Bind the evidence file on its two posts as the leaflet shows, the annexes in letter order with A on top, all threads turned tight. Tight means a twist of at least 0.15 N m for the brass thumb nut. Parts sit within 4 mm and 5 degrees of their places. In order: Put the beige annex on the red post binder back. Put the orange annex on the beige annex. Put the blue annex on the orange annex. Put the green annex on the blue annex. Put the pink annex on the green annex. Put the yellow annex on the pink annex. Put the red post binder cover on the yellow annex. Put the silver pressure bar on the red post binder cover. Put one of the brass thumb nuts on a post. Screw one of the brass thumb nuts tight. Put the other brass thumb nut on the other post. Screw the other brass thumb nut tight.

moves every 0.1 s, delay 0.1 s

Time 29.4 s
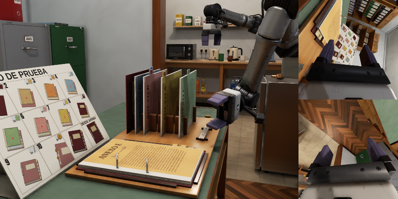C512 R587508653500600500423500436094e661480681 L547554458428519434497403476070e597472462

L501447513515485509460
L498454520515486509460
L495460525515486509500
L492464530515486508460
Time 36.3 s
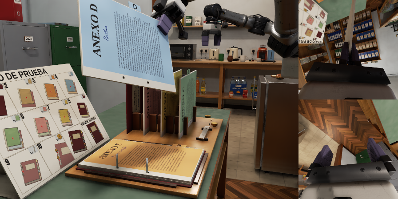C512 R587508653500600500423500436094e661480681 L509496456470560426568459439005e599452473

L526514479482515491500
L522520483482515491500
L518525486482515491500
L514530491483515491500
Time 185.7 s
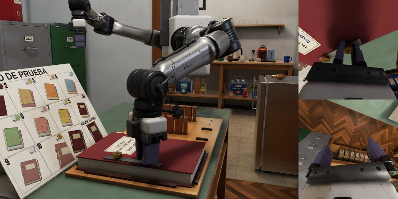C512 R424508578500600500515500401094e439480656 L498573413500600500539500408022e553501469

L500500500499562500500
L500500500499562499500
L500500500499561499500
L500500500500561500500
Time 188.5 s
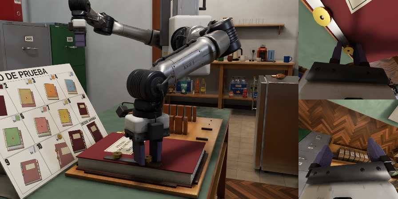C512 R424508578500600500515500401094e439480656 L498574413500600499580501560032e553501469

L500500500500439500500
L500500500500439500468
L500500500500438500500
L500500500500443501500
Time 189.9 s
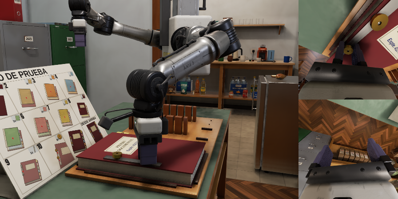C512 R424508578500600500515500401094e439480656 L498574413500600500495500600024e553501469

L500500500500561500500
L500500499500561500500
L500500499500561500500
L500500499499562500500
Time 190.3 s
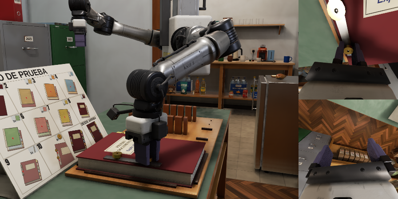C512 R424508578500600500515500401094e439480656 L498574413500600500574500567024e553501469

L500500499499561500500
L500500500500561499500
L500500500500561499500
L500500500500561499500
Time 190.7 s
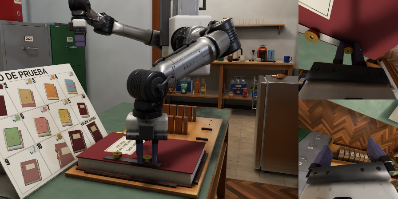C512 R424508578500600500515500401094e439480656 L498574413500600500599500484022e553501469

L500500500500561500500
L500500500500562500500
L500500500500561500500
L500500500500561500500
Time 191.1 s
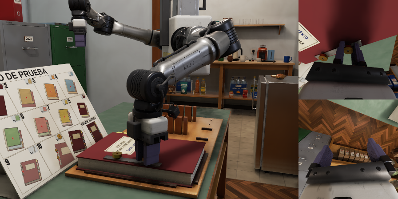C512 R424508578500600500515500401094e439480656 L498574413500600500549500413022e553501469

L500500500499561500500
L500500500499561500500
L500500500500561499500
L500500500500562499500
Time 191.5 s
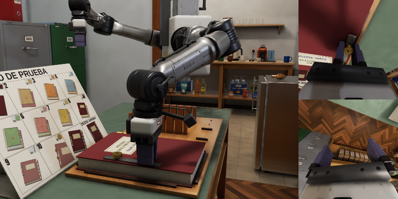C512 R424508578500600500515500401094e439480656 L498574413500600500463500407022e553501469

L500500499500562500500
L500500499500561500510
L500500499500561500500
L500500499500553500500
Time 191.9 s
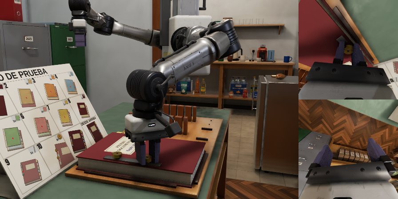C512 R424508578500600500515500401094e439480656 L498574413500600500404500472022e553502469

L500500499499512500500
L500500499499467500500
L500500500500443500500
L500500501500439501500
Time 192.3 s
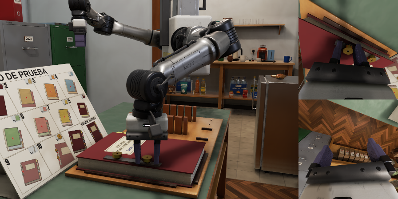C512 R424508578500600500515500401094e439480656 L498574413500600499400500492032e553501469

L500500500500438501500
L500499500500438500500
L500500500501439500500
L500500500500439500500
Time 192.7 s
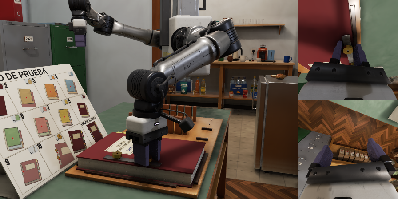C512 R424508578500600500515500401094e439480656 L498574413500600499445499417032e553501469

L500500500500439500500
L500500500500439500500
L500500500500439501500
L500500500500439501500
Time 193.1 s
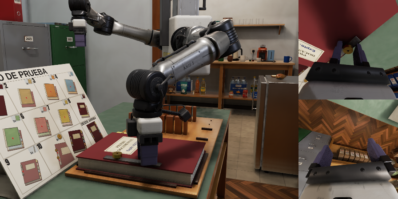C512 R424508578500600500515500401094e439480656 L498574413500600500530500405032e553502469

L500500500500439500500
L500500500500438500500
L500500500500439500500
L500500500500439501500
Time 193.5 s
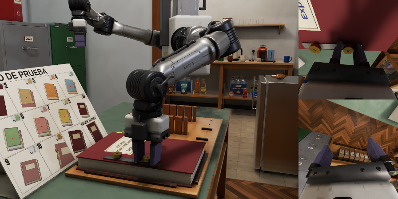C512 R424508578500600500515500401094e439480656 L498574413500600499593500464032e553501469

L500500500500439501500
L500500500500439500500
L500500500500439500500
L500500500500439500500
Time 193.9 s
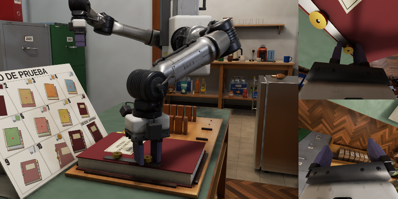C512 R424508578500600500515500401094e439480656 L498574413500600499586500550032e553501469

L500500500500439500500
L500500500500439501468
L500500500500439501500
L500499500500443500500
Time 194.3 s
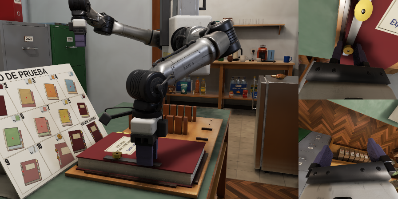C512 R424508578500600500515500401094e439480656 L498574413500600500515500599032e553501469

L500500500500464500500
L500500500500486500500
hold
hold
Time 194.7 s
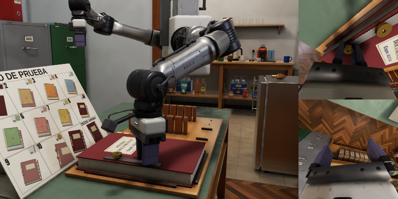C512 R424508578500600500515500401094e439480656 L498574413500600500461500592024e553501469

hold
hold
L500500500500525500500
L500500500500550500500
L500500500500560500500
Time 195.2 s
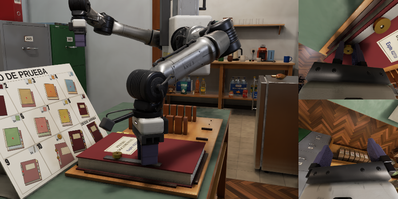C512 R424508578500600500515500401094e439480656 L498574413500600500484500599024e553501469

L500500500500561500500
L500500500500561500500
L500500500500561500500
L500500500500561500500
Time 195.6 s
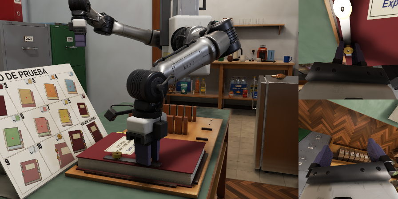C512 R424508578500600500515500401094e439480656 L498574413500600500566500575024e553501469

L500500500500561500500
L500500500500561500500
L500500500500562500500
L500500500500562500500
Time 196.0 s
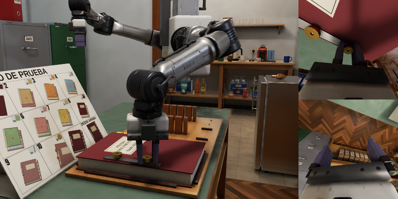C512 R424508578500600500515500401094e439480656 L498574413500600500600500495024e553501469

L500500500499561500500
L500500500499561500500
L500500500500561499500
L500500500500561499500
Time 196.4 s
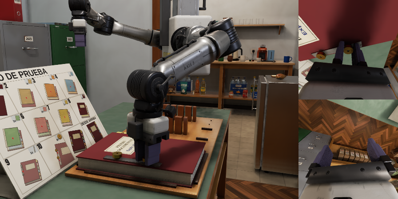C512 R424508578500600500515500401094e439480656 L498574413500600500558500419024e553501469

L500500500500561500500
L500500500500562500500
L500500500500562500500
L500500500500561500500
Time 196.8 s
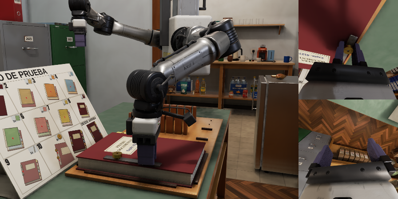C512 R424508578500600500515500401094e439480656 L498574413500600500472500404024e553502469

L500500500499561500500
L500500500499561500500
L500500500500561500510
L500500500500561500508
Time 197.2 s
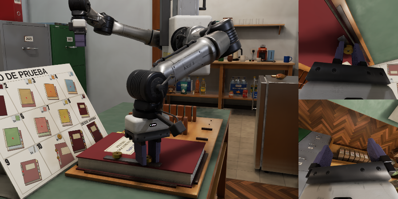C512 R424508578500600500515500401094e439480656 L498574413500600500408500461024e553501469

L500500500500553500500
L500500500500512500500
L500500500500467500500
L500500499500443500500
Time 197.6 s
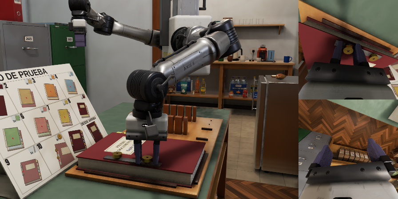C512 R424508578500600500515500401094e439480656 L498574413500600500400500502032e553502469

L500500499500439500500
L500500500500439500500
L500500501500438500500
L500500500500439500500
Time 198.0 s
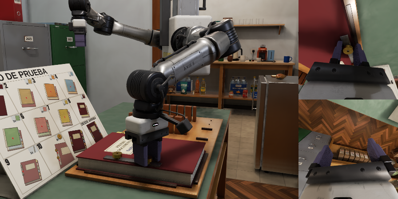C512 R424508578500600500515500401094e439480656 L498574413500600500436500423032e553502469

L500500500500439500500
L500500500500439500500
L500500500500439500500
L500500500500439500500
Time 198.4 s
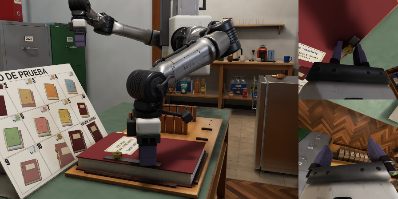C512 R424508578500600500515500401094e439480656 L498574413500600500520500402032e553501469

L500500500500439500468
L500500500500439500500
L500500500500443501500
L500500500500464501500
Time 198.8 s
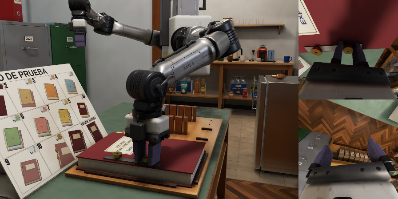C512 R424508578500600500515500401094e439480656 L498574413500600500588500453024e553502469

L500500500500486500500
hold
hold
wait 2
L500500500500524500500
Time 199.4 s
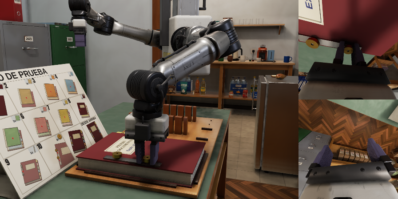C512 R424508578500600500515500401094e439480656 L498574413500600499596500474022e553501469

L500500500500549500500
L500500500500560500500
L500500500500560500500
L500500500500560499500
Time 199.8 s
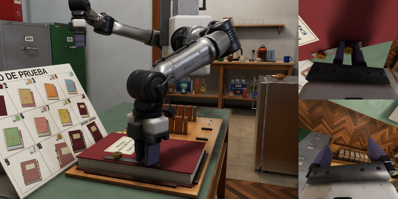C512 R424508578500600500515500401094e439480656 L498574413500600500559500419022e553501469

L500500500500560499500
L500500500500561500500
L500500500500559500500
L500500500500490500500
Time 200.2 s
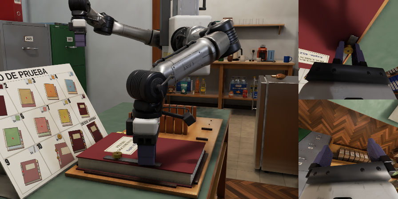C512 R424508578500600500515500401094e439480656 L498574413500600500477500403024e553502469

hold
hold
hold
hold
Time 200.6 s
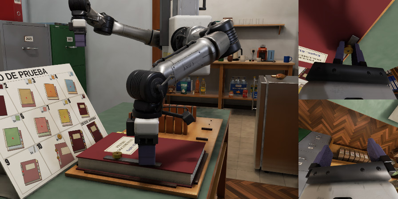C512 R424508578500600500515500401094e439480656 L498574413500600500497500400023e553502469

L500500500500525500500
L500500500500550500500
L500500500500561500500
L500500500500562500500
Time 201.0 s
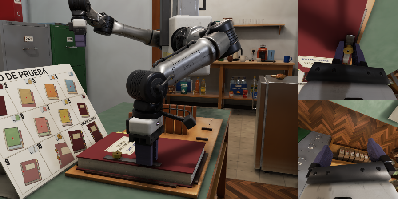C512 R424508578500600500515500401094e439480656 L498574413500600500454500411025e553502469

L500500500500563500500
L500500500500558500512
L500500500500537500500
hold
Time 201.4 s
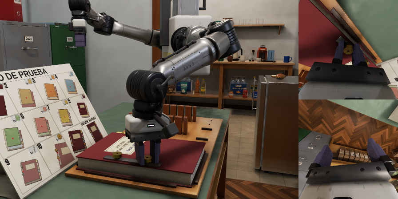C512 R424508578500600500515500401094e439480656 L498574413500600500403500475024e553502469

L500500500500503500500
hold
hold
L500497500
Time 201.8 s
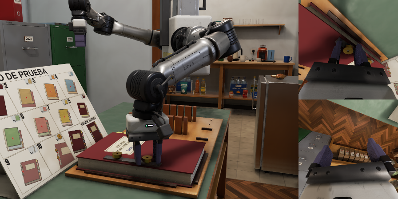C512 R424508578500600500515500401094e439480656 L498574414500600500402500481036e553502469

L500484500
L500470501
L502459507
L503457517500500500530
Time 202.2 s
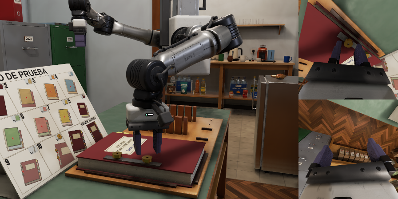C512 R424508578500600500515500401094e439480656 L498566414500600500402500481036e554498469

L506461527
L508468534
L507477530
L505485522
